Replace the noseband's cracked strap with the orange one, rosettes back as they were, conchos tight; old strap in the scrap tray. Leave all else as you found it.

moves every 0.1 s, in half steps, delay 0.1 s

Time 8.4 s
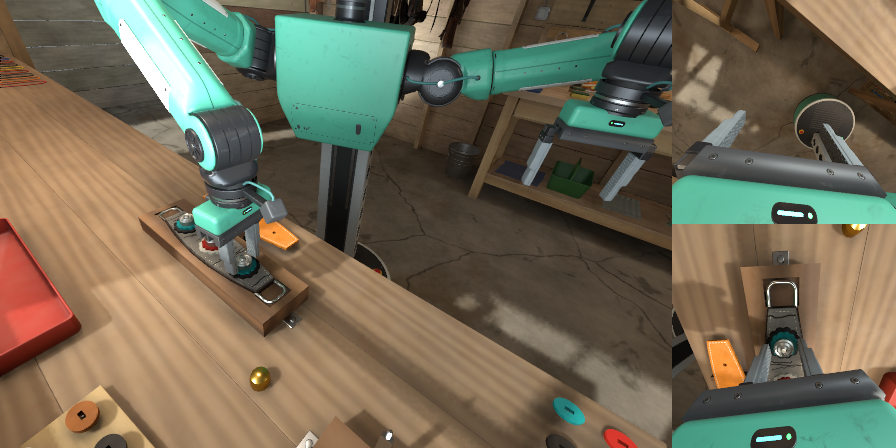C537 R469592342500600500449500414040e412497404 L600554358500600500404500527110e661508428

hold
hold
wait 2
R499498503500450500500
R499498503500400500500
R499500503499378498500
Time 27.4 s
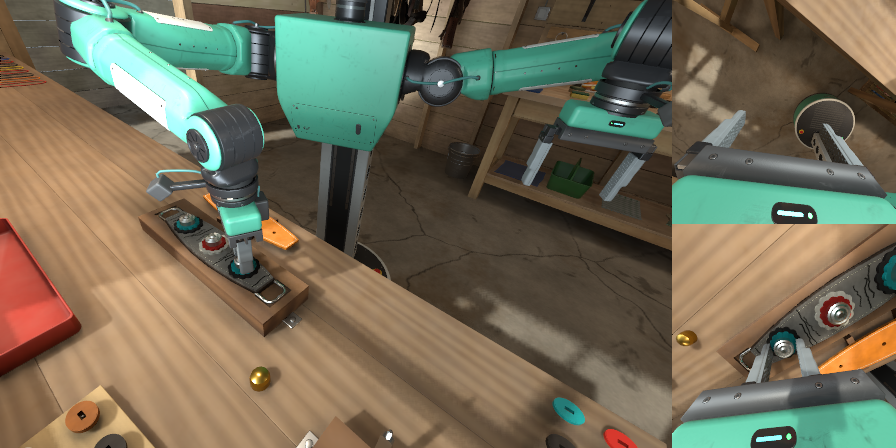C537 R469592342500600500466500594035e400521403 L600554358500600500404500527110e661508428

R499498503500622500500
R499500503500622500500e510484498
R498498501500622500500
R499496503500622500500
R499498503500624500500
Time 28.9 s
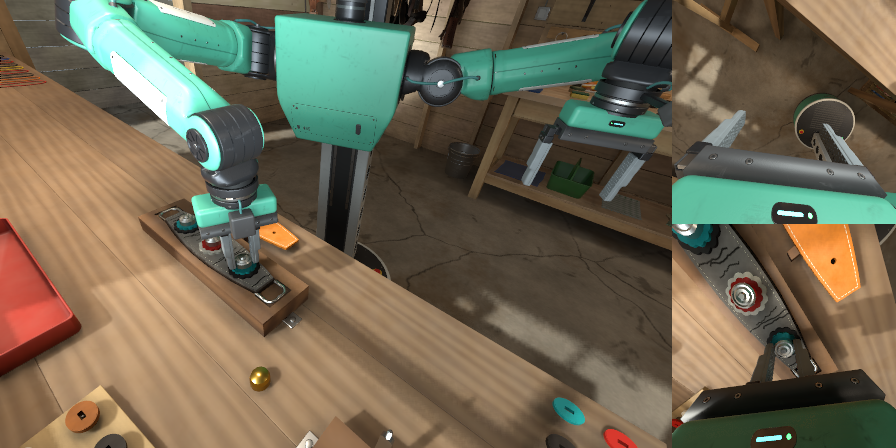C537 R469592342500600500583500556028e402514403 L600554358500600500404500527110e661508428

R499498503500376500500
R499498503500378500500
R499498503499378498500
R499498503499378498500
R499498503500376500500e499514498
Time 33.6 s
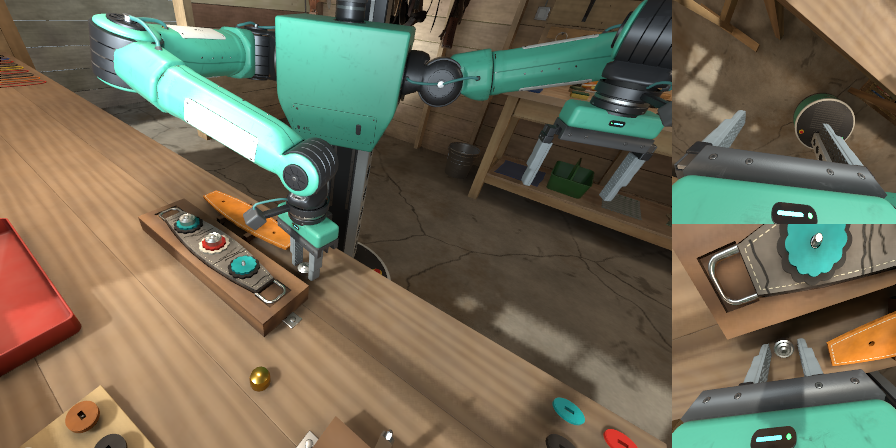C537 R494605352500600500432500573040e415526395 L600554358500600500404500527110e661508428

R499482503
R499478503500504500523
R496466502500520500500
R491454500500540500500
R474436492498566501500
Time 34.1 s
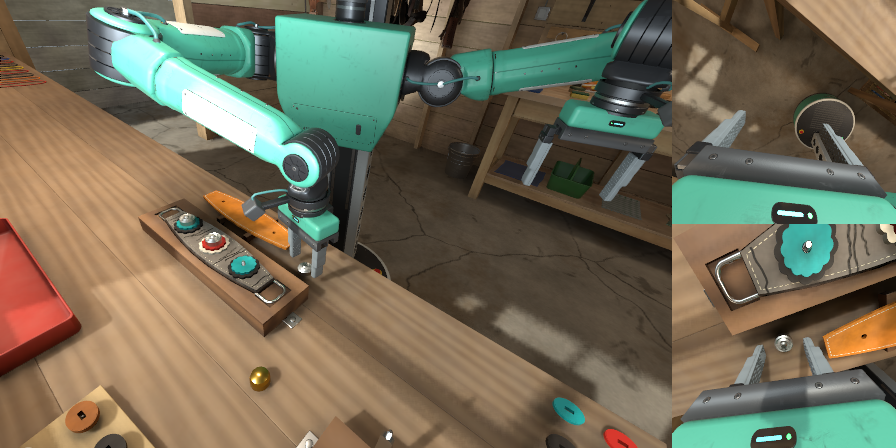C537 R494600352500600500437500577063e415524395 L600554358500600500404500527110e661508428

R453430483498584501500
R427446473500594500500
R412472469500596500500e458480523
R414492468500596500500e463484521
R430500474500592500500e474488516
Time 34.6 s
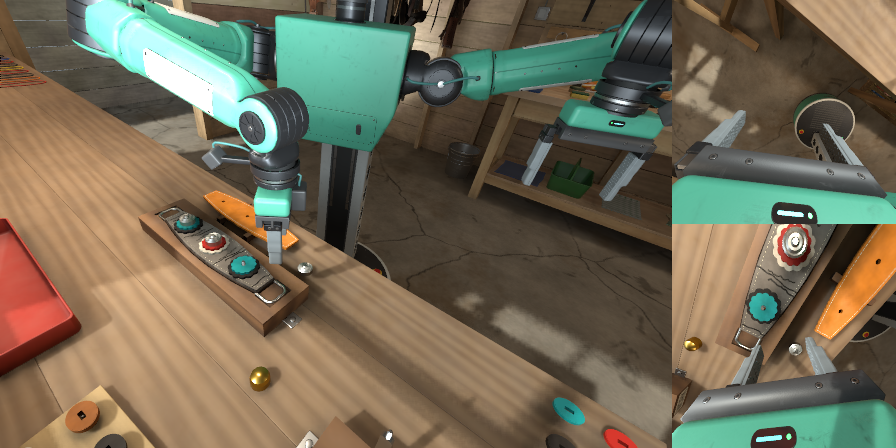C537 R480587347500600500506500600063e406515401 L600554358500600500404500527110e661508428

R453504483500576500500
R473504492500556500500
R486502497498530501500
hold
R499498503500500500500
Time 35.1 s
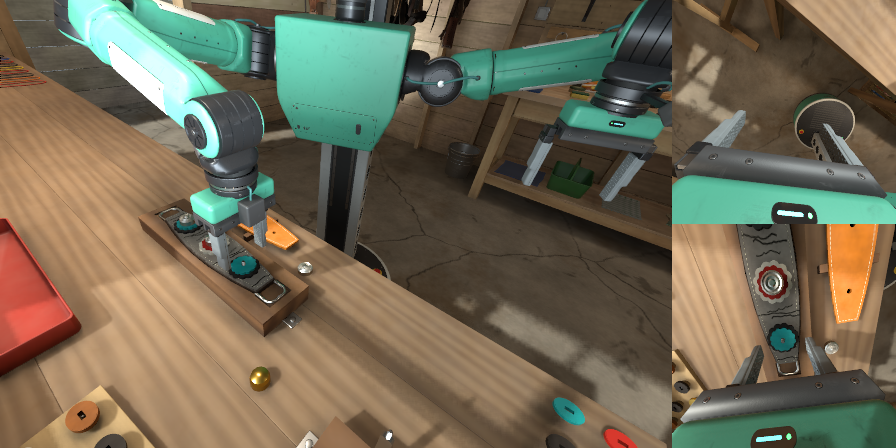C537 R469588342500600500562500579063e402513403 L600554358500600500404500527110e661508428

hold
hold
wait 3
R499506503
R499514503
R499522503
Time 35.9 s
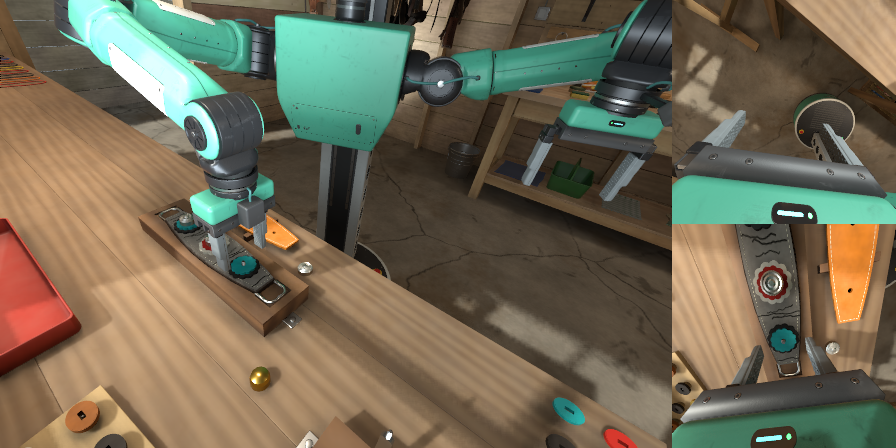C537 R469589342500600500562500579063e402514403 L600554358500600500404500527110e661508428

R499526503
R499522503
R499514503
R497508503
R497506503
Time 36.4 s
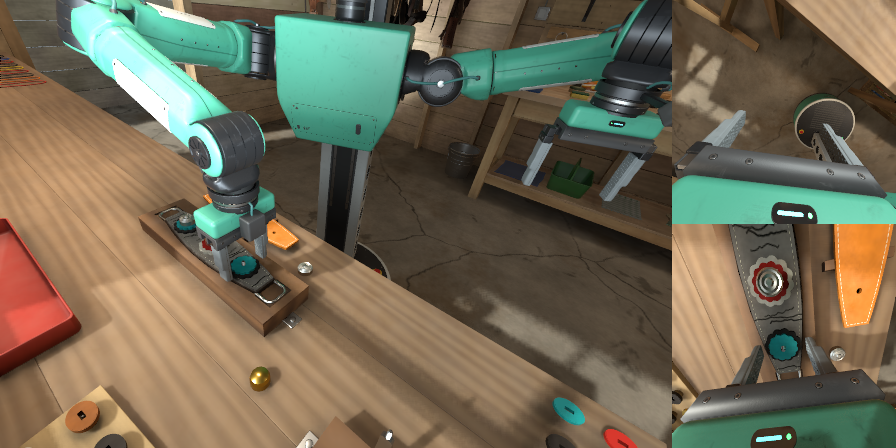C537 R469594342500600500562500579063e402516402 L600554358500600500404500527110e661508428

hold
R499500503
R499498503500500500495
hold
R499498503500500500495
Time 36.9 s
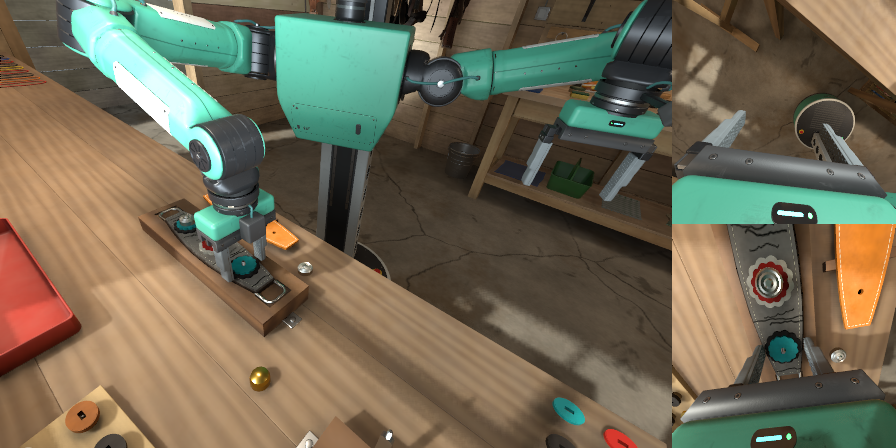C537 R469595342500600500562500579058e402517402 L600554358500600500404500527110e661508428

hold
R499498503500500500495
hold
R499498503500500500495
hold
R499498503500500500495
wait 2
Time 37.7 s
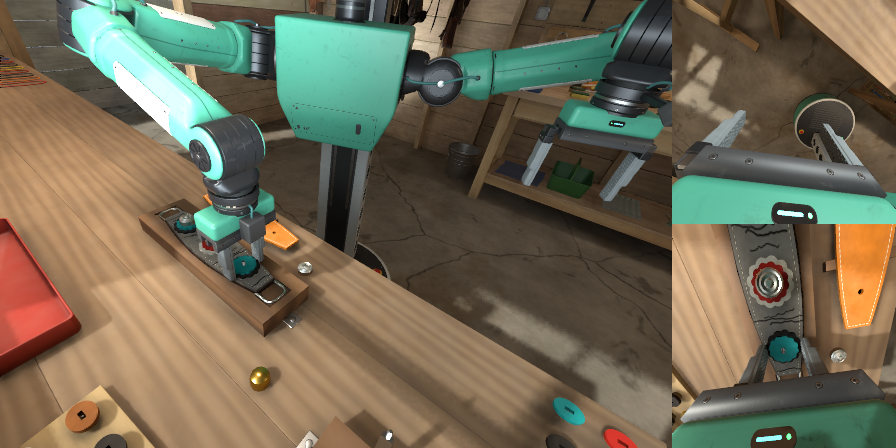C537 R469595342500600500562500579049e402517402 L600554358500600500404500527110e661508428

R499490503
R499482503500500500505
R499470503
R497466499
R494468481
R488474457
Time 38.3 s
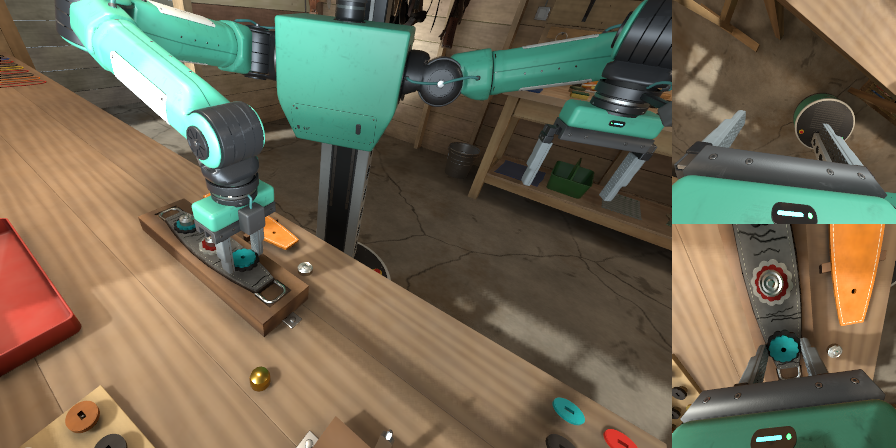C537 R469590342500600501562500579049e402515403 L600554358500600500404500527110e661508428

R480486430
R474498411
R473520409
R477542418
R484560444
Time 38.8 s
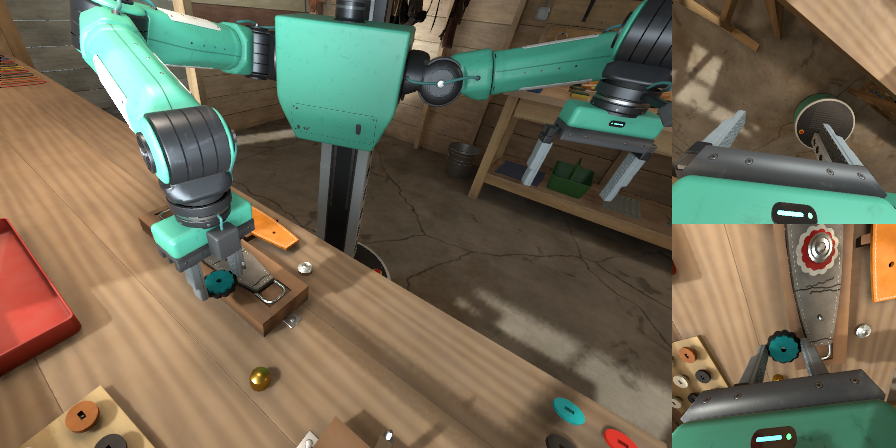C537 R464588323500600501562499579049e410519398 L600555358500600500404500527110e661508428

R489564470
R495554489
R497538499
R499524503
R499516503
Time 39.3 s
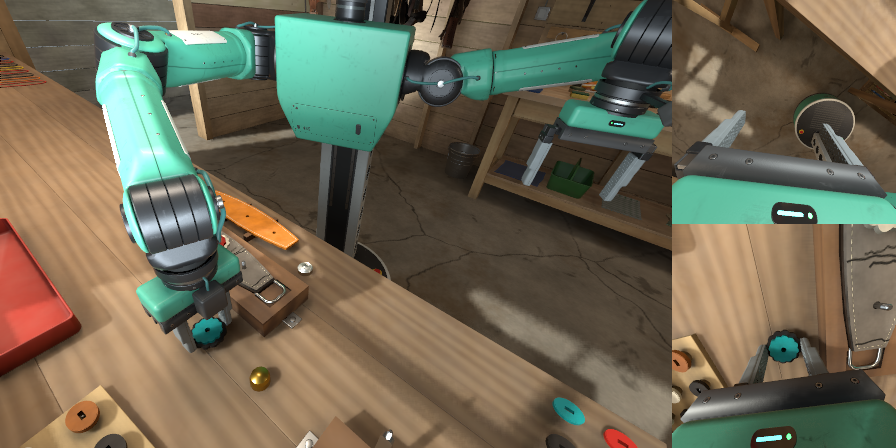C537 R461603315500600501562500579049e417530394 L600554358500600500404500527110e661508428

R499508503
R499504503
R499502503
hold
hold
R499500503498500501514
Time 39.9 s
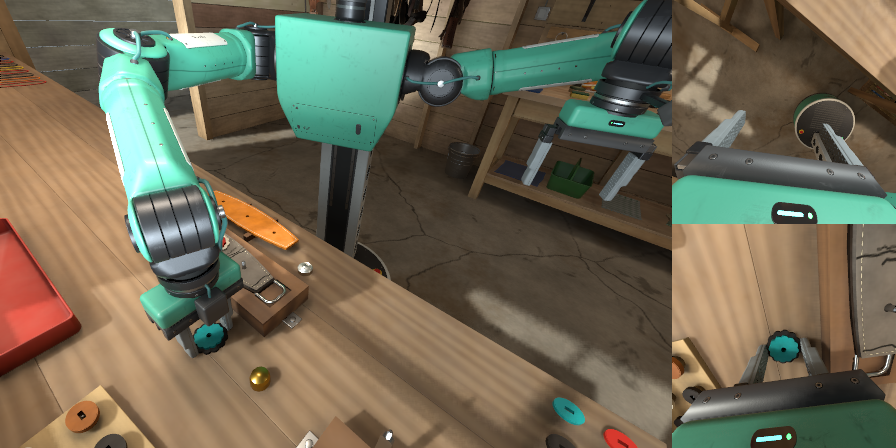C537 R461605314500600501562500579049e417531394 L600554358500600500404500527110e661508428

hold
R499500503500500500500
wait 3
R499496503
R499492503
R499484503e506488499
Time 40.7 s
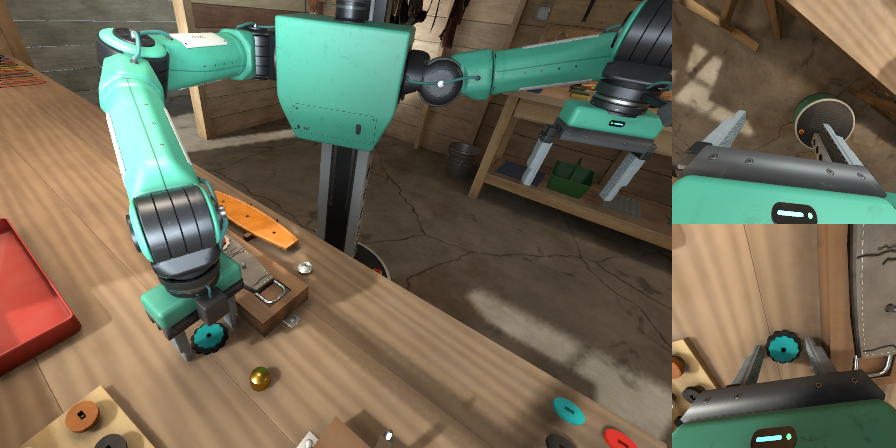C537 R461605314500600500562500579063e417531394 L600554358500600500404500527110e661508428

R499478503500504500478
R500472504500522500500
R498468505500546500500
R495454509500574500500
R495440518500596500500
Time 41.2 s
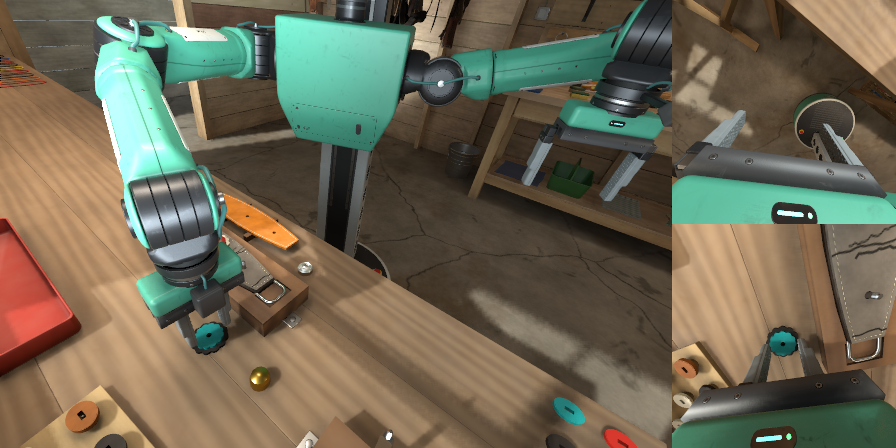C537 R461600315500600500574500567041e417527394 L600554358500600500404500527110e661508428

R490434537500606500500
R486436557500608500500
R480454574500608500500e449436538
R479472586500608500500e447440543
R477488593501608502500
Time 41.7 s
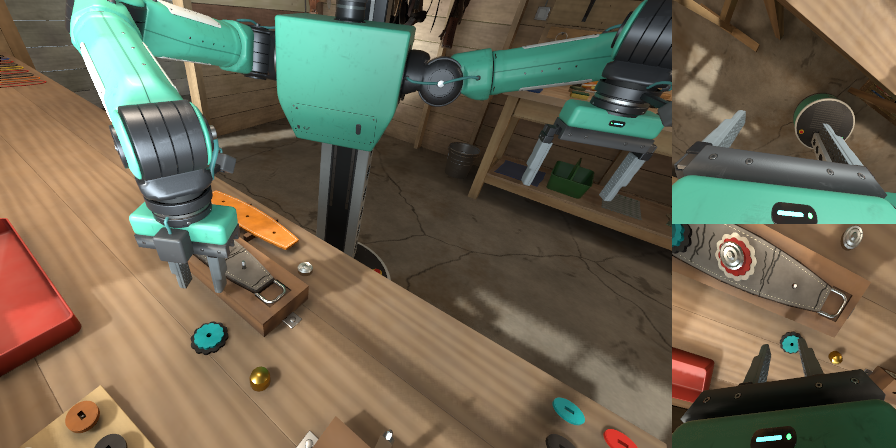C537 R458585328500600500596500471041e404509404 L600554358500600500404500527110e661508428

R479496592500608500500
R480500583502608499500
R482500573502608499500
R485502561502608499500e485458531
R488502551500604500500e495460524
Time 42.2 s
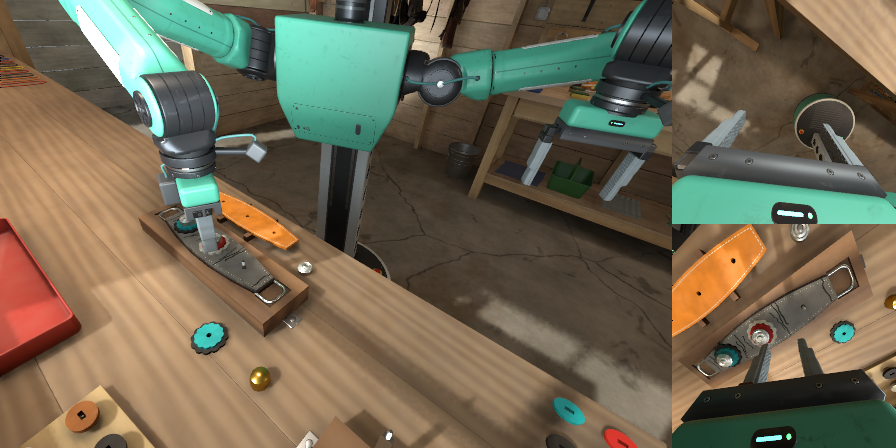C537 R454584347500600500538500407041e395499413 L600554358500600500404500527110e661508428

R491502534501586502500
R494504522503564501500
R498504510502534499500
hold
hold
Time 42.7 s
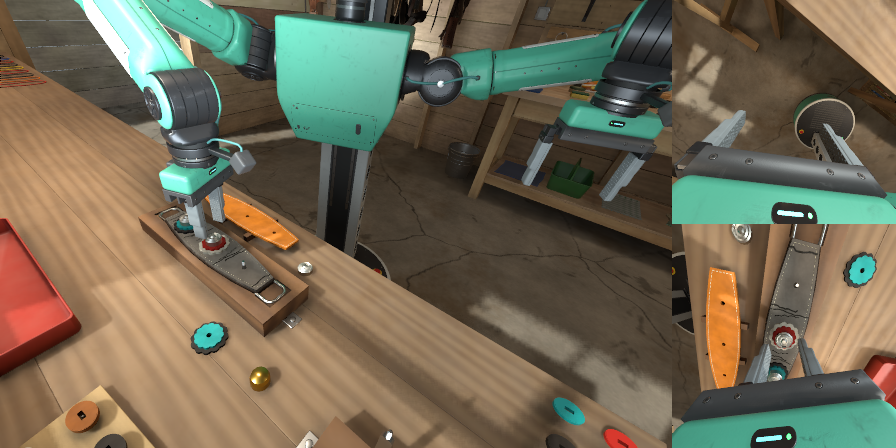C537 R452585355500600500471500404041e394492417 L600555358500600500404500527110e661508428

hold
hold
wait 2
R499504503500514500500
R499512503500530500500
R500522504498536501500
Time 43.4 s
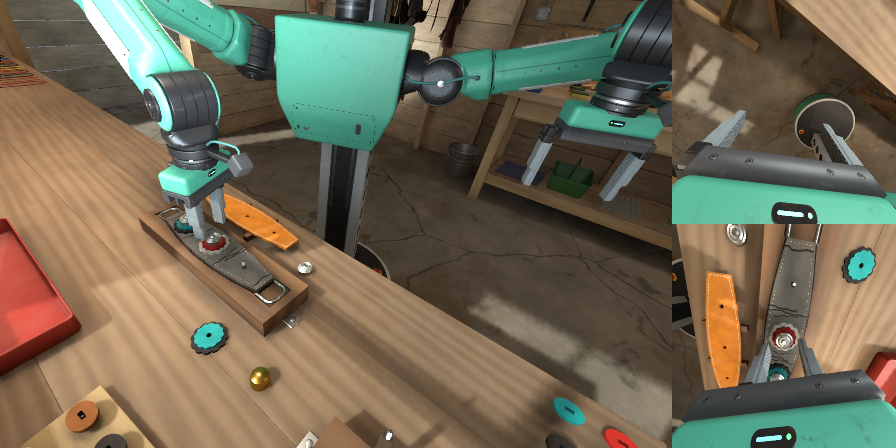C537 R452586355500600501464501407041e394492417 L600554358500600500404500527110e661508428

R500526504498532501500
R497522503500520500500
R499516503
R499510503
R499506503
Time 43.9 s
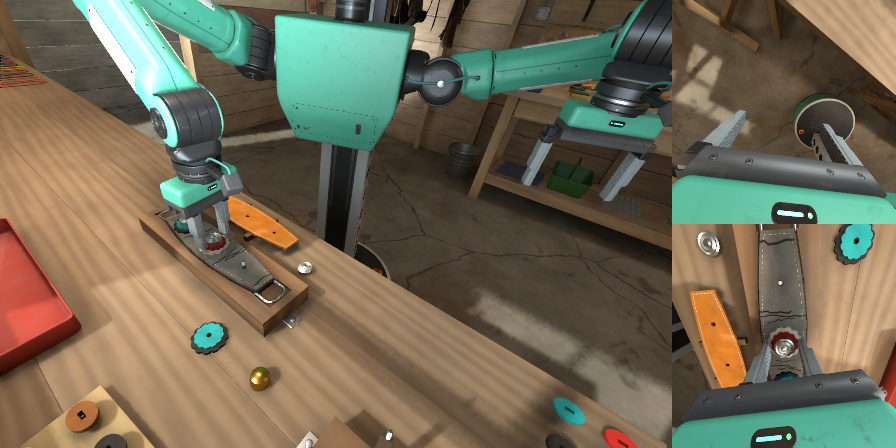C537 R452592356500600500447500415041e396493415 L600554358500600500404500527110e661508428

R499502503
hold
R499498503500500500460
hold
hold
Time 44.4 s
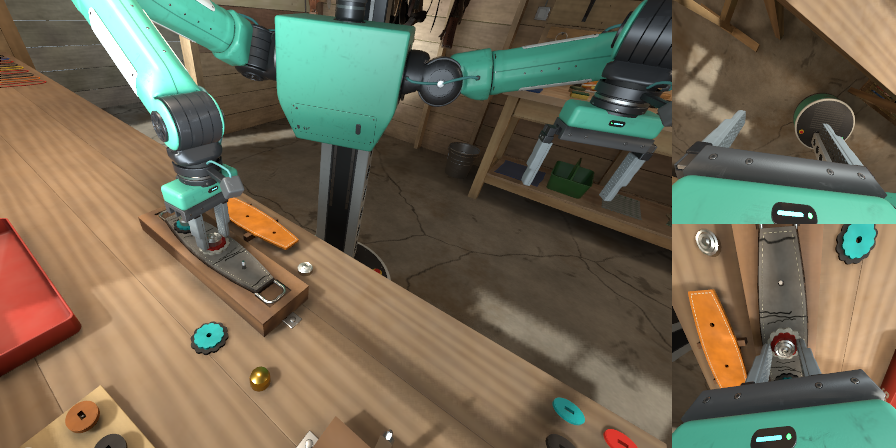C537 R452593355500600500447500415028e396493415 L600554358500600500404500527110e661508428

hold
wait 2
R500500504499450498500
R500500504499400498500
R500500504500378500500
R500500504500376500500e485532496
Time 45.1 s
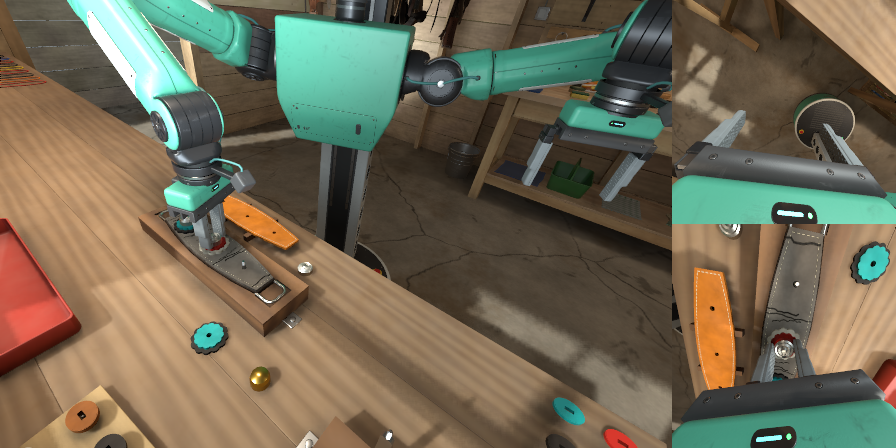C537 R452593355500600500479500402028e394496415 L600554358500600500404500527110e661508428

R500500504502376499500
R500500504501376497500
R500500504501376497500
R500500504502376499500e489526496
R500500504500376500500
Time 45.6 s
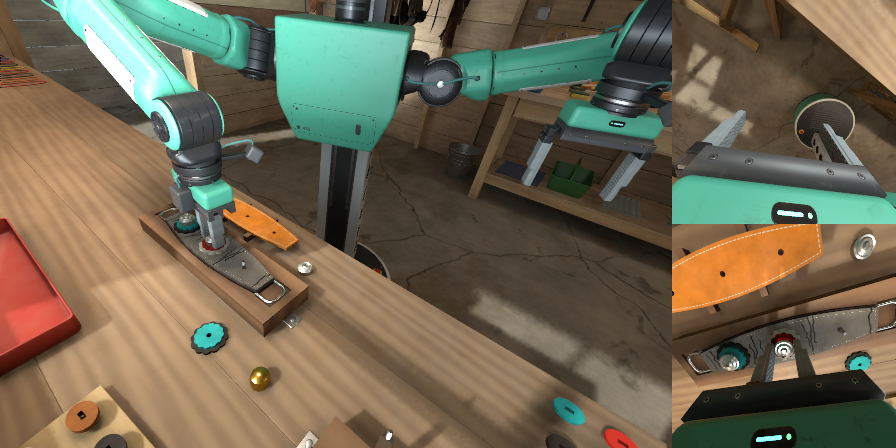C537 R452592355500600500585500448028e389505415 L600554358500600500404500527110e661508428

R500500504499376498500
R500500504501376497500
R500500504502376499500e494524496
R502500504501376497500
R502500504501376497500
